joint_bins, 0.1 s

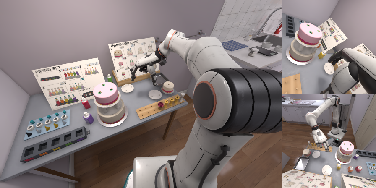R joints 3 5 98 16 79 -103, 576 109 1018, 1 1 -100, 42 91 2, 129, tips 21 -9 177, 33 142 178, 9 141 178, -14 57 93, -30 56 84. Torso joints 392. Base. Camera 22 153 1460, 70 -3 -72, -5 -100 0

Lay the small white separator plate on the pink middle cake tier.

133 138 122 126 132 117 242 128 128 128 128 128 128 128 128 128 128 128 128 128 128 128 128 128 128 128
